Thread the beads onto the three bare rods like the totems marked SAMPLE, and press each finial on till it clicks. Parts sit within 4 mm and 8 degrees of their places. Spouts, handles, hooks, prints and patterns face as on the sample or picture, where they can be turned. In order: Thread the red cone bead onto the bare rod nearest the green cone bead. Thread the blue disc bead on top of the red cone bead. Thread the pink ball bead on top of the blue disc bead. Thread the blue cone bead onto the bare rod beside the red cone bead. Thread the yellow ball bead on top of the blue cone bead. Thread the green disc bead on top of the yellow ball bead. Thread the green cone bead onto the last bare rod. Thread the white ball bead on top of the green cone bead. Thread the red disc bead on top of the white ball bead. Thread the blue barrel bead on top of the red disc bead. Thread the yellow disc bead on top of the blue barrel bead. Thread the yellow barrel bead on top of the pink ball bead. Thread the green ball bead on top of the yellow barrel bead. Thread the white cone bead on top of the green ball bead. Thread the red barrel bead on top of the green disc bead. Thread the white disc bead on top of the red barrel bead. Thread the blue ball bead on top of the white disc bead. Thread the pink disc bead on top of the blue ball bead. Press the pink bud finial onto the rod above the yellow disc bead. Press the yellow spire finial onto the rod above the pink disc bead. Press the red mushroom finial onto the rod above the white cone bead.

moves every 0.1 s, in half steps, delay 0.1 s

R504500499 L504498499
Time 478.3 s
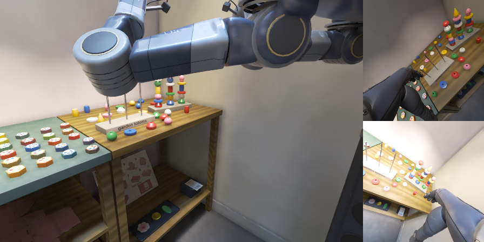C518 R542500472500600500441500581096t515488623i521606624m504606625r487607622l472604602e552494392 L456507419500600500559500419096t515512623i521394624m504394625r487393622l472396602e467503336

Lm500502500
Li498500500m500519499r500511501l500502501
R502498499 Li496500500m500544485r500542494l502524507
Li495500500m501556462r502564467l506554496
Lm502542456r503552448l507562468
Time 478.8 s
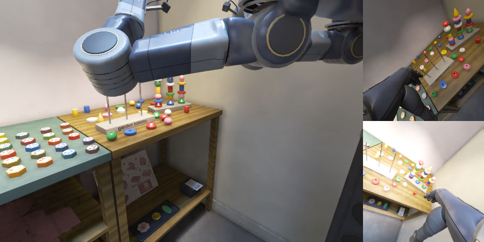C518 R542500472500600500441500581096t515488623i521606624m504606625r487607622l472604602e552494392 L456507419500600500559500419087t515512623i518395624m504427618r487421620l473410608e467503336

Li498500500m502519468r502524453l504539454
Ll502512463
Lm501501494r500500493l500499483
Lt500499500i500501500m500500495r500500497
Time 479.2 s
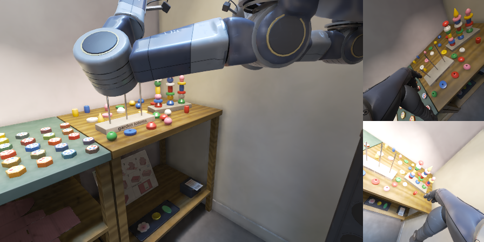C518 R542500472500600500441500581096t515488623i521606624m504606625r487607622l472604602e552494392 L456507419500600500559500419072t515512623i516395624m506457579r490460568l478461563e467503336

L506490502500496500500t500491501i500509501l500500497
L511476505502492499500t500490503i500509503
L519470514503488497500t500475503i500524503m500500497r500500497l501500497
L526474525504484495500t500493501i500508501m500500499r500499500l501500500
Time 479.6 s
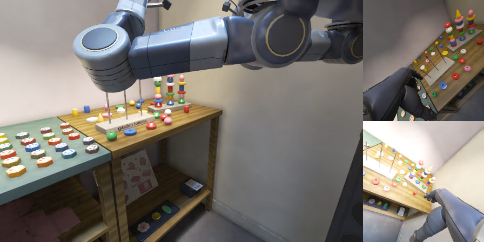C518 R542500472500600500441500581096t515488623i521606624m504606625r487607622l472604602e552494392 L457503420501600501562500421060t515504625i516402626m506457574r490460566l478461559e467501338

L531488537506478494500t500481500i500520500m500500498r500499498l501500499
L533504548508472494500t501471497i502527495m500500497r500500497l500500498
L536516553508470494500t502461493i503537490r500500497l501500497
L534522552509468492500t500506499i499492498m500500502r500500502l500500502e501498544
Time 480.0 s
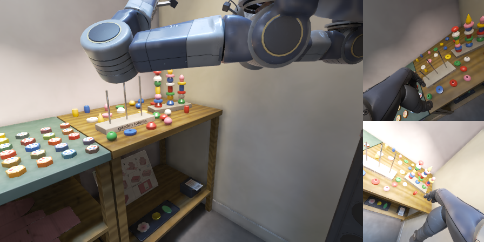C518 R542500472500600500441500581096t515488623i521606624m504606625r487607622l472604602e552494392 L463502429505600506575500434015t515476626i517435626m506457571r490460563l479461557e466498346

L531528549511466493500t499527500i498470501m500501503r500500502l500500502
L527530548510466495500t499538502i498460503r500500502
L526534546510468495500m500500502r500500501l500500501
L523538542512466495500m500499501
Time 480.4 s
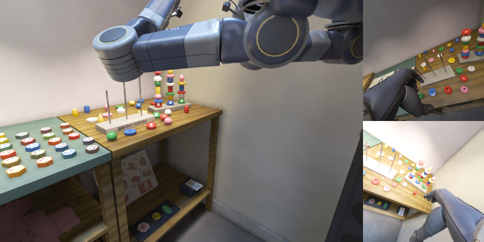C518 R542500472500600500441500581096t515488623i521606624m504606625r487607622l472604602e552494392 L469509441508599515589500455048t515496625i515410626m506457573r490460565l479461559e467499356

L517542539512466495500r500500501
L514546538511466497500
L510552535513468498500
L506558529513468500500e514532523
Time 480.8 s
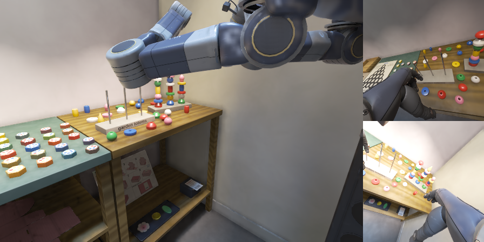C518 R542500472500600500441500581096t515488623i521606624m504606625r487607622l472604602e552494392 L472519450506597525598500479057t515502625i515405626m506456574r490460566l478461560e469504365

L499564525513466500500e515534519
L495572524513466500500e518540518
L488582519510472501500e516542509
L480590517506482500500
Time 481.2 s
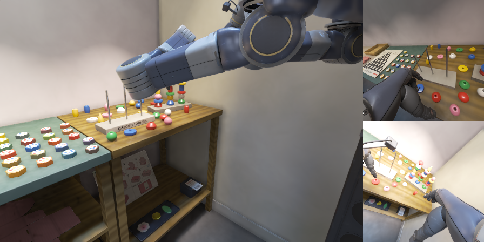C518 R542500472500600500441500581096t515488623i521606624m504606625r487607622l472604602e552494392 L471534456499594535600500503057t515502625i515405626m506456574r490460566l478461560e473512370

L475594513504490501500
L474594511502496501500e514542488
L476592509e512534489
L483588509e514532494
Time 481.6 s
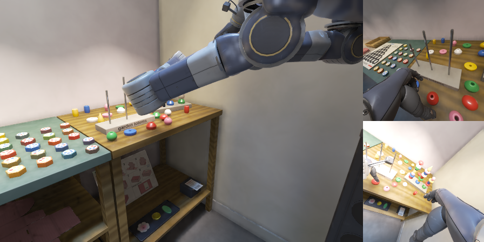C518 R542500472500600500441500581096t515488623i521606624m504606625r487607622l472604602e552494392 L465555459496593537599500510057t515502625i515405626m506456574r490460566l478461560e476522368

L491572508e515528498
L498550508e511518504
L503526505
L504508501
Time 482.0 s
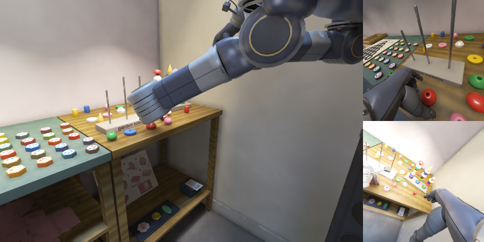C518 R542500472500600500441500581096t515488623i521606624m504606625r487607622l472604602e552494392 L463570461496593537599500510057t515502625i515405626m506456574r490460566l478461560e479528367

hold
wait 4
L504496499
hold
hold
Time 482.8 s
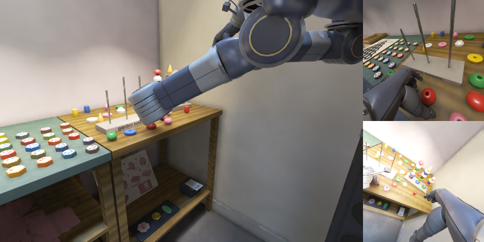C518 R542500472500600500441500581096t515488623i521606624m504606625r487607622l472604602e552494392 L463570461496593537599500510057t515502625i515405626m506456574r490460566l478461560e479528367

L502500499t500501500
L502516501t500493500i500508500
L502534501t500490500i500511500
L502536501i500510500
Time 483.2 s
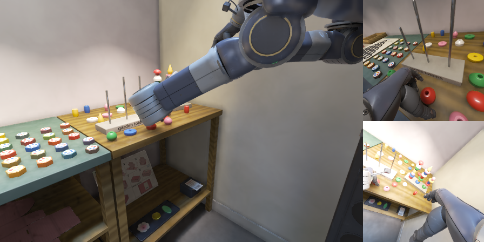C518 R542500472500600500441500581096t515488623i521606624m504606625r487607622l472604602e552494392 L463573461497593537599500510052t515499625i515409626m506456574r490460566l478461560e479529367

L502528501t500491499i500510499
L502518499t500491500i500511500
L504508499501498502500t500490500i500512500
Lt500490500i499500500
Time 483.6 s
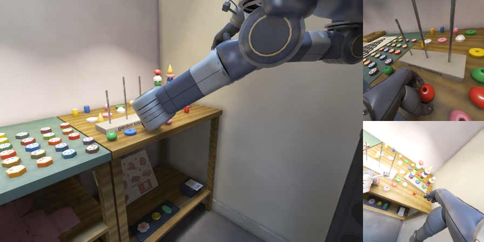C518 R542500472500600500441500581096t515488623i521606624m504606625r487607622l472604602e552494392 L463578461496593537599500510033t515487625i515422625m506456574r490460566l478461560e481532367

L504500499500500500500t500502500i500501500
Lt500496499i501508499m500500499r500500499l500500499
Lt500492498i502517497m500500497r500500497l501500497
Lt501485497i502518496
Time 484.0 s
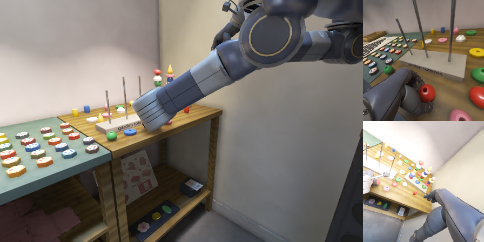C518 R542500472500600500441500581096t515488623i521606624m504606625r487607622l472604602e552494392 L463579461496593537599500511030t515486625i515425626m506456574r490460565l478461559e481532367

Lt501484498i501515497m500500497r500500497l501499497
L502496501t501480497i501516497m500500497r500500497l501499497
L502482501m500500497e493488504
L502462501m500500497r500500497l500500498e488480505
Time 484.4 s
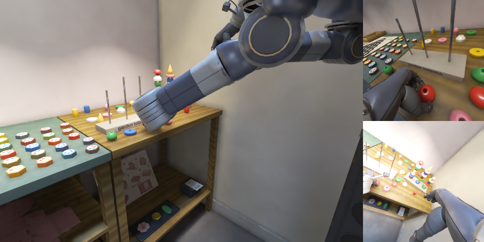C518 R542500472500600500441500581096t515488623i521606624m504606625r487607622l472604602e552494392 L463578461496593537599500511029t515485624i515426625m506456570r490460561l479460555e481532367

L498438499t502482497i503518496m500500497r500499497l500500498e486474506
L492418500e483466507
L487404502m500500497r500499498l500499498e481458513
L486398506e483454516
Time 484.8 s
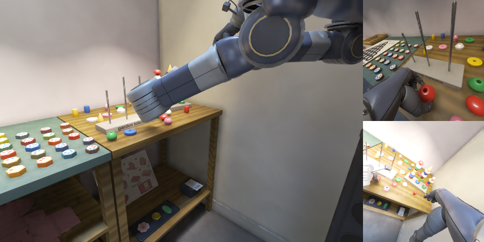C518 R542500472500600500441500581096t515488623i521606624m504606625r487607622l472604602e552494392 L461564462496593538599500511029t515485624i516426625m506456566r490459558l479460553e478527368

L484398512m500499497r500499498e485450523
L478400516e488446526
L475402520r499499499l500499499e491444529
L474404523e496444532
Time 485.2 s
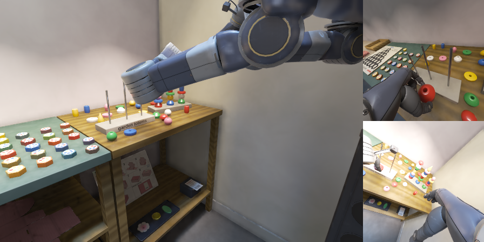C518 R542500472500600500441500581096t515488623i521606624m504606625r487607622l472604602e552494392 L456542465496593537599500511029t515485624i516426625m506455563r490458556l478459552e475516372

L474406530e502440540
L472410535e507438544
L476420543e515442546
L481436549
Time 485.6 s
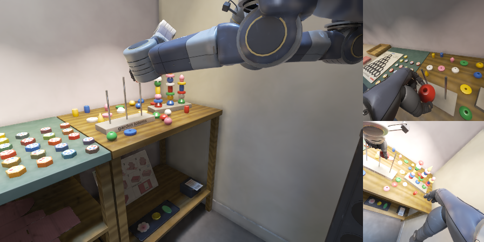C518 R542500472500600500441500581096t515488623i521606624m504606625r487607622l472604602e552494392 L450523472496593537599500511029t515485624i516426625m506455563r490458556l478458551e475503380

L484458554
L487480555
L492496548
L493502536
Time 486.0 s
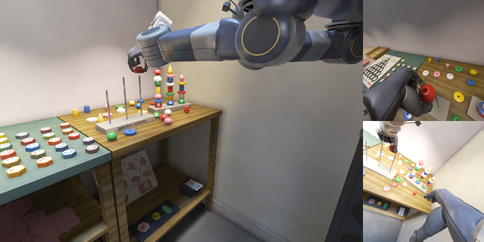C518 R542500472500600500441500581096t515488623i521606624m504606625r487607622l472604602e552494392 L446515484496593537599500511029t515485624i516426625m506455563r490458556l478458551e481494391

L499502518
hold
hold
hold
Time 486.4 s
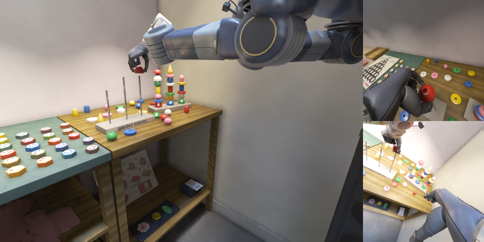C518 R542500472500600500441500581096t515488623i521606624m504606625r487607622l472604602e552494392 L446516488496593537599500511029t515485624i516426625m506455563r490458556l478458551e485492396

hold
hold
L502500499
hold
L503498497
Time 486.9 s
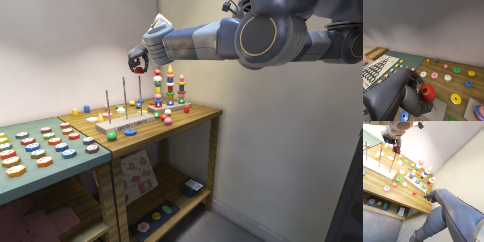C518 R542500472500600500441500581096t515488623i521606624m504606625r487607622l472604602e552494392 L445516488496593537599500511029t515485624i516426625m506455563r490458556l478458551e485492396

hold
hold
L502510501
L499522502
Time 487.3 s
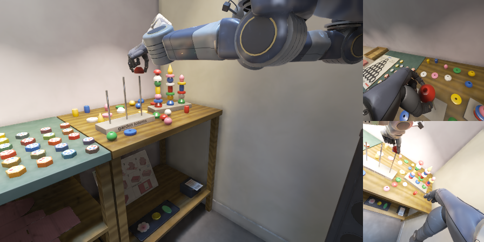C518 R542500472500600500441500581096t515488623i521606624m504606625r487607622l472604602e552494392 L445516487496593538599500511029t515485624i516426625m506455563r490458556l478458551e485492396

L500528500t503482497i501518496r500499499
L502534499
L502552499
L502574499e498534493
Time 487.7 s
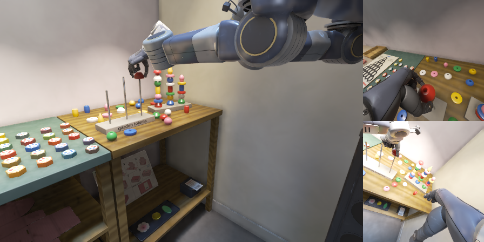C518 R542500472500600500441500581096t515488623i521606624m504606625r487607622l472604602e552494392 L445524488496593537599500511029t517485624i514426625m506455563r490457556l478458551e485496395

L503590497
L502600499
L502606499t500482497
L502606499
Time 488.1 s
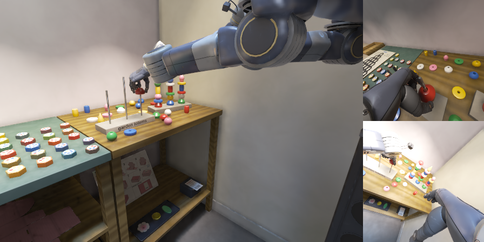C518 R542500472500600500441500581096t515488623i521606624m504606625r487607622l472604602e552494392 L445545488496593537599500511029t517485624i514426625m506455563r490457556l478458551e485505393

L503602497e516540503
L503592497e517530505
L502568499
L502544499t499482497
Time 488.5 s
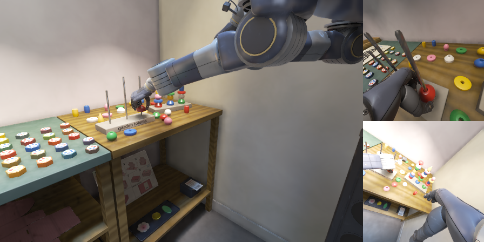C518 R542500472500600500441500581096t515488623i521606624m504606625r487607622l472604602e552494392 L445567488496593537599500511029t517485624i514426625m506455563r490457556l478458551e488515393

L505520497
hold
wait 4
L503494497
hold
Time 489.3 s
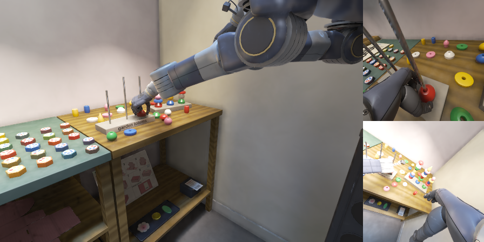C518 R542500472500600500441500581096t515488623i521606624m504606625r487607622l472604602e552494392 L445571488496593537599500511029t516485624i514426625m506455563r490457556l478458551e489517394

Lt499482497i503518496
hold
hold
L502498499t500491499i501509499
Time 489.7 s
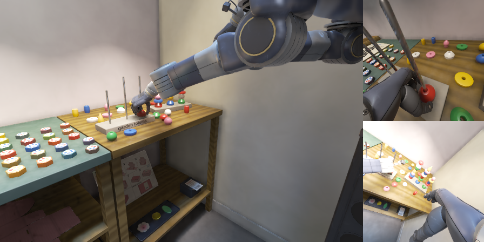C518 R542500472500600500441500581096t515488623i521606624m504606625r487607622l472604602e552494392 L445571488496593537599500511029t516485624i515426625m506455563r490457556l478458551e489517394

Lt501500500i499500500
L503498497t501502500i500499500
L504498495t501503500i500498500
L511492485t500503500i500497500
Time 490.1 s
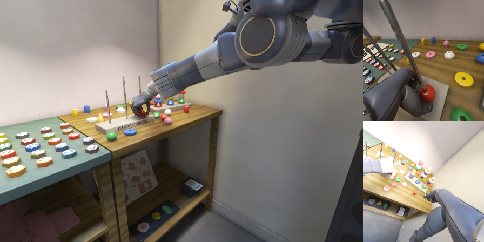C518 R542500472500600500441500581096t515488623i521606624m504606625r487607622l472604602e552494392 L445571488496593538599500511032t516487624i514425626m506455563r490457556l478458551e489517394

L519484472500498500500t500507500i500491500m500501503r500501502l500501501
L529478452500496500500t499514500i500483500m500500506r500502506l501503503
L534476435500492500500t499515500i500481500m500500506r500501504l500501504
L528478429500490500500t499510500i500488500m500500506r500503504l500501503e471514445
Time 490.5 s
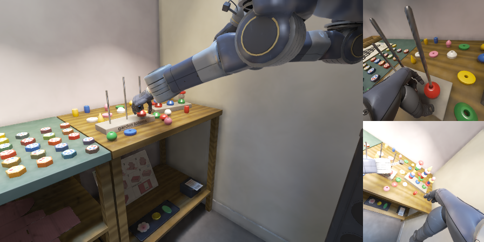C518 R542500472500600500441500581096t515488623i521606624m504606625r487607622l472604602e552494392 L448568482495593538599500512044t516494625i515415626m506456566r490458558l478459552e485520387

L520482429498490499500m500501505r500501505l500499504
L508490427498490499500m500501504l501501504
L497496426498490499500m500500503l501501504
L486504423r500500502
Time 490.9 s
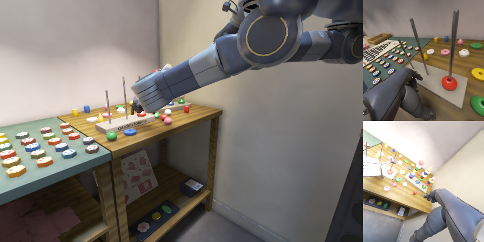C518 R542500472500600500441500581096t515488623i521606624m504606625r487607622l472604602e552494392 L452564466492593537598501520059t515504624i514403626m506457573r490460564l478460557e479524374

L478510422500496500500r500500501e488518431
L474520429e491516433
L470526441
L475526457
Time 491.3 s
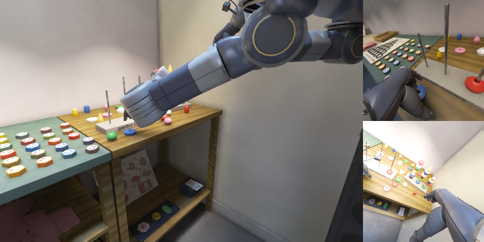C518 R542500471500600500441500581096t515488623i521606624m504606625r487607622l472604602e552494392 L447567450491593537597501523060t515504625i514403626m506456574r490460566l479461559e477528359

L483520472
L492512485
hold
hold
